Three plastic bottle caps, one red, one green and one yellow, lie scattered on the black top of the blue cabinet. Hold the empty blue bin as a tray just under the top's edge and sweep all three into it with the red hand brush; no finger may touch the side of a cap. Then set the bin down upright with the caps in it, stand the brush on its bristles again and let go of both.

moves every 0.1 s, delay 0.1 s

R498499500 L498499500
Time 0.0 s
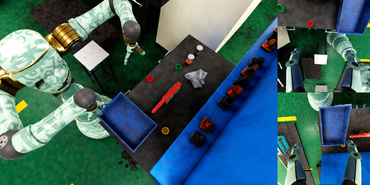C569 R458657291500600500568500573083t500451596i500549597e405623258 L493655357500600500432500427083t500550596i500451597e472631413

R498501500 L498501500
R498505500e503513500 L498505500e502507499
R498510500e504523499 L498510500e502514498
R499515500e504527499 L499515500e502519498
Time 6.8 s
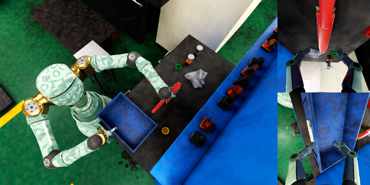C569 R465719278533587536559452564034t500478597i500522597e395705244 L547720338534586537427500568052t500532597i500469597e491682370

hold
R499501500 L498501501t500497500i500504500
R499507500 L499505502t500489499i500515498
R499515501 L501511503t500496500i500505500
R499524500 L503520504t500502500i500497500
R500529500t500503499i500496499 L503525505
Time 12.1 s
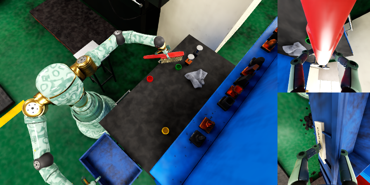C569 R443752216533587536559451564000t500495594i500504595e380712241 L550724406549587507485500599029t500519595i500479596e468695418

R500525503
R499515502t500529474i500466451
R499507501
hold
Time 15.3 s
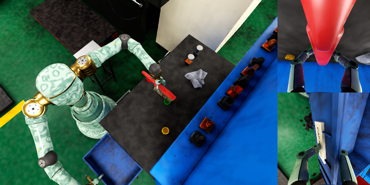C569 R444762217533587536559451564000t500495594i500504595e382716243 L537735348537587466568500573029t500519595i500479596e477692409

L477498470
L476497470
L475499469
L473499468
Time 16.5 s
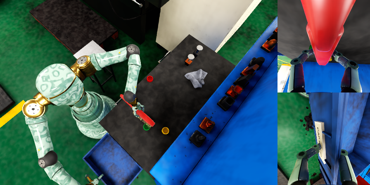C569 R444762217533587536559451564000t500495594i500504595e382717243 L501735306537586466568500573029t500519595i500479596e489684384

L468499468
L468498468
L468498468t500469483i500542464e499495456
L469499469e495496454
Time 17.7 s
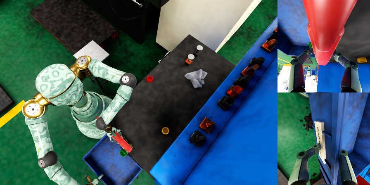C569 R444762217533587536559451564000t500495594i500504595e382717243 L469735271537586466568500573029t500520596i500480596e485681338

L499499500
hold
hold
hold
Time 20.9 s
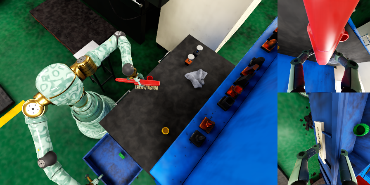C569 R444762217533587536559451564000t500494594i500503595e382716243 L508724358550587498505500600029t500520596i500480596e468696417

L520499550500488500500e478517513
L519500548500488500500e481512511
L518502544500489499500e485509507
L513510532500492499500
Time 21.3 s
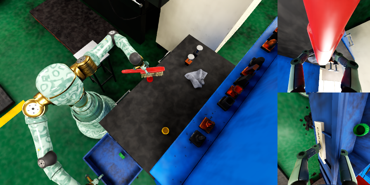C569 R444762217533587536559451564000t500494594i500503595e382716243 L516724380549587507486499599029t500520596i500480596e458702424

L507517519500495500500
L503521505500497500500
L501520494
L502512482
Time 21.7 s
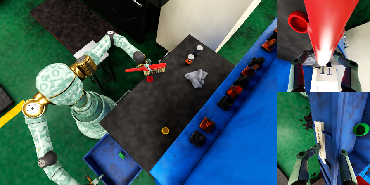C569 R444762217533587536559451564000t500494594i500503595e382715243 L520732386549587511479500598029t500520596i500480596e454704426

L504504473
L505500467
L505499464
R498499501 L506498462
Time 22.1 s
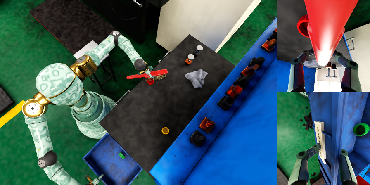C569 R444762217533587536559451564000t500494594i500503595e382715243 L522735374549587511479500598029t500520596i500480596e462700422

L506498462
L506498461
L506498461
L507498460
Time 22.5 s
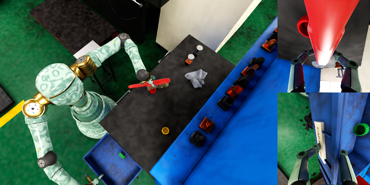C569 R444762217533587536559451564000t500494594i500503595e382716243 L526735355549587511479500598029t500520596i500480596e478690407

L507498459
L506498460e520484459
L506498461e517485459
L507498462500501500500
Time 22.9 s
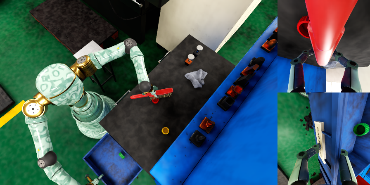C569 R444762217533587536559451564000t500494594i500503595e382716243 L530735339549587511479500598029t500520596i500480596e485686395

L507498463500503500500
L506498467500507500500
L505498472500511500500
L504498474500515500500
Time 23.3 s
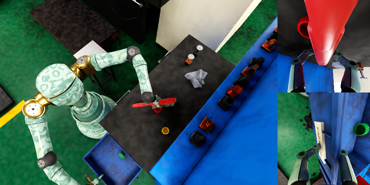C569 R444762217533587536559451564000t500494594i500503595e382716243 L533735324549587507486499599029t500520596i500480596e490682380

L503498475500517499500
L502499475499517499500
L500499476499517500500
L498498476500517500500
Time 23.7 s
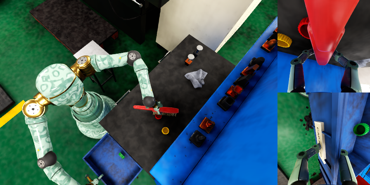C569 R444762217533587536559451564000t500494594i500503595e381716243 L535735312550587495511500599029t500520596i500480596e491683373

L497498476500517500500e501499482
L495499476500517500500e500498483
L494498476500517500500
L492498477500517500500
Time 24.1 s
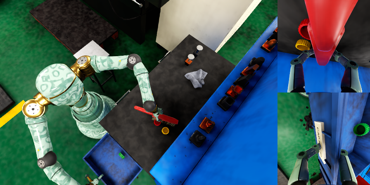C569 R444763217533587536559451564000t500494594i500503595e381716243 L534735301546587483536499593029t500520596i500480596e491682367

L490498477499518500500
L488499477499518500500
L487498478500517500500
L486498480500517500500
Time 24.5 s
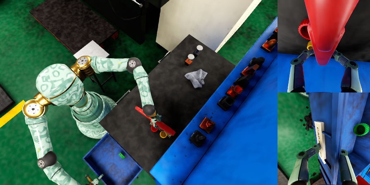C569 R444762217533587536559451564000t500494594i500503595e381716243 L530735291540587470559500580029t500520596i500480596e491683363

L485498481500517500500
L483499482500517500500
L482499482500516500500
L479498483500515500500e498499488
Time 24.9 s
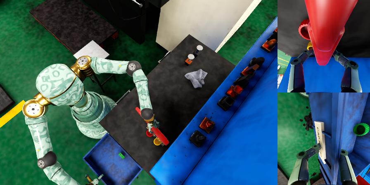C569 R444762217533587536559451564000t500494594i500503595e381716243 L523735282531587462578500563029t500520596i500480596e491684358

L476498483500514500500
L471498483499509500500
L467499483500504500500
L464498482
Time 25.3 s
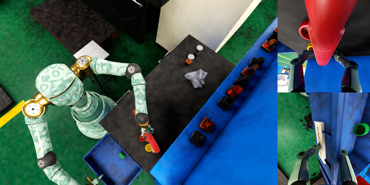C569 R444762217533587536559451564000t500494594i500503595e381716243 L512735274524587457587500549029t500520596i500480596e491684354

L464498482
L464498483e494496479
Ri500468447 L465499483e492495478
L467499484e492497478
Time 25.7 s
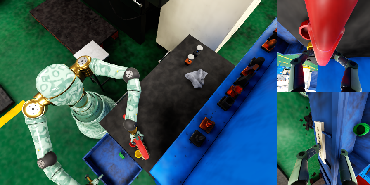C569 R444762217533587536559451564000t500494594i500503595e381716243 L497735265524587457587500548029t500520596i500480596e489682347

L470499485e491499478
L473499487
L476498489
L482498492
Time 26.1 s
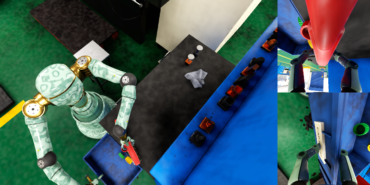C569 R444762217533587536559451564000t500494595i500503595e381716243 L484735257524587457587500549029t500520596i500480596e484681337

L488499496
L494499499
hold
hold
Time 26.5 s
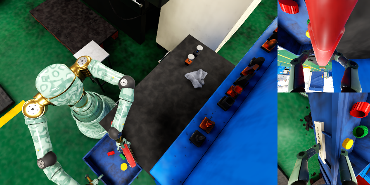C569 R444762217533587536559451564000t500494595i500503595e381716243 L481735256524587457587500549029t500520596i500480596e483681334

L503493505
R499497502 L506485509
R499494502 L512475515
R499489501 L517469521500499500500
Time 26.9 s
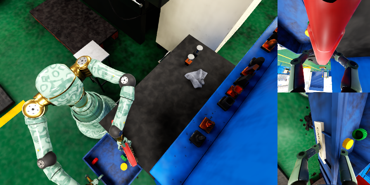C569 R444762217533587536559451564000t500494595i500503595e381716243 L482731258524587457588500548029t500520596i500480596e484680337

R499477501 L520471524500495500500e506486524
R498465501 L521479525500491500500e504488520
R497457501 L521488526499486500500
R498454501 L520495527500483500500
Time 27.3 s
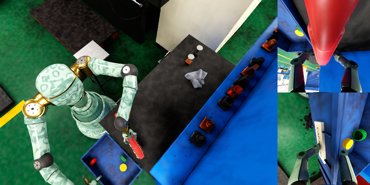C569 R443751216533587536559451564000t500494595i500503595e379713241 L491721268528587459582500557029t500520596i500480596e487674347

R499456503 L520499526500482500500
R501460507 L520499526500482500500
R505471518 L521499527500481499500
R509484529 L521499527500481499500
